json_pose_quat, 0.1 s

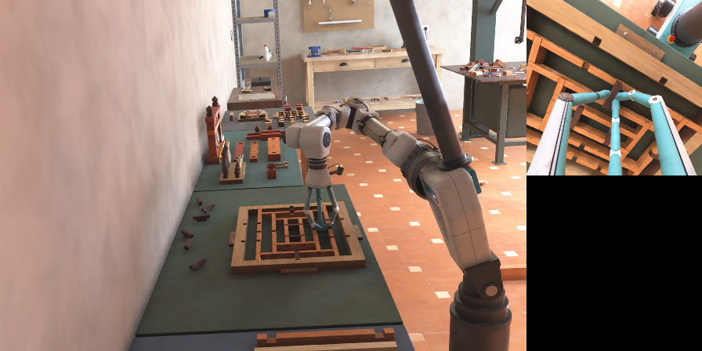R 426 -231 32, -3 -5 -100, 1 100 -5, 5, tips 0 -14 199, 4 5 197, -4 5 197. Base. Camera 548 1380 710, 3 -96 -29, -100 -1 -6
{"arm": {"position": [0.426, -0.231, 0.032], "rotation": [0.016, -0.005, -1.000, 0.023], "gripper": 0.005, "thumb": [0.000, -0.014, 0.199], "index": [0.004, 0.005, 0.197], "middle": [-0.004, 0.005, 0.197]}, "base": [0.000, 0.000, 0.000]}

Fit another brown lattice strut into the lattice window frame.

{"arm": {"position": [0.425, -0.231, 0.028], "rotation": [0.002, 0.004, -1.000, 0.020], "gripper": 0.020, "thumb": [0.000, 0.011, 0.189], "index": [-0.017, -0.009, 0.185], "middle": [0.017, -0.009, 0.185]}}
